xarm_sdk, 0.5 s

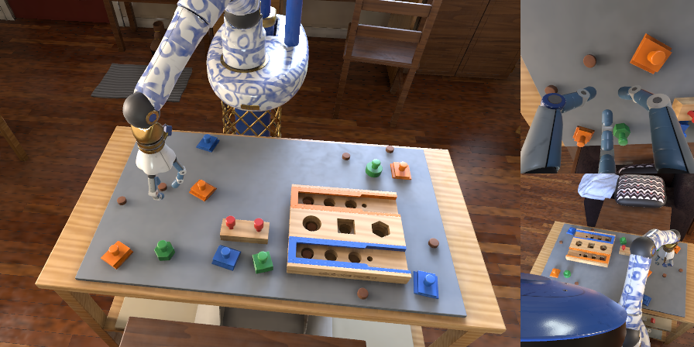R 571 -146 86, 0 -1 -100, 56 83 -1, 38, tips 0 -27 147, 23 14 146, -23 14 146. Base. Camera 1152 157 843, -65 -6 -76, -10 100 1
arm.set_servo_cartesian([570.6, -146.4, 86.3, -179.7, 0.1, 146.3])
arm.set_gripper_position(227)
arm.move_thumb(0.0, -26.9, 146.6)
arm.move_index(23.1, 13.7, 146.5)
arm.move_middle(-23.4, 13.6, 146.5)
base.move(0.0, 0.0, 0.0)

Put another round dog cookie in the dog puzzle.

arm.set_servo_cartesian([578.4, -259.5, 74.7, -179.9, 0.5, 145.5])
arm.move_thumb(0.0, -26.7, 146.6)
arm.move_index(23.1, 13.8, 146.4)
arm.move_middle(-23.5, 13.8, 146.4)
base.move(0.0, -0.1, 0.0)
